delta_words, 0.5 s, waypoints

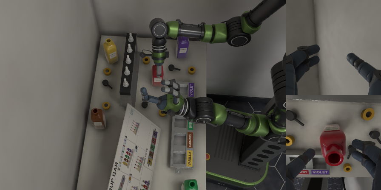R 51 1385 777, 0 100 3, -4 -3 100, 67, tips 0 -43 145, 12 42 146, -12 42 146. L 22 883 422, -47 -88 1, -88 47 2, 50, tips 0 34 146, 12 -33 147, -12 -33 147. Base. Camera 1548, -1 91 41, 100 1 0

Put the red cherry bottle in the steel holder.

R right 1 down 34 away 1 tipaway 0 open 1t500499500i500500500m500500500 L open 1t500500500i500500500m500500500
